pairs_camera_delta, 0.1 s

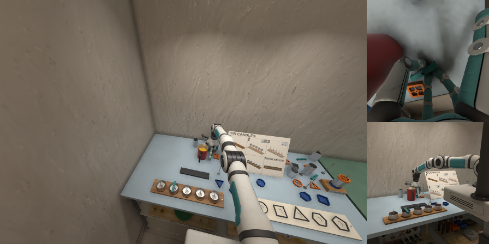R 243 251 1098, -7 80 59, 100 2 8, 25, tips 0 -21 147, 113 -37 129, 12 17 146, -12 17 147, -111 -36 131. Base. Camera 1709, 0 -81 -59

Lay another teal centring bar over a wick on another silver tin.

position x=+0 y=+0 z=+0 grip=-7 thumb thumb_x=+0 thumb_y=+5 thumb_z=+0 index index_x=+0 index_y=+0 index_z=+0 middle middle_x=-3 middle_y=-4 middle_z=+0 ring ring_x=+3 ring_y=-4 ring_z=+0 little little_x=-2 little_y=-1 little_z=-2 | base forward=+0 left=+0 turn_left=+0.0
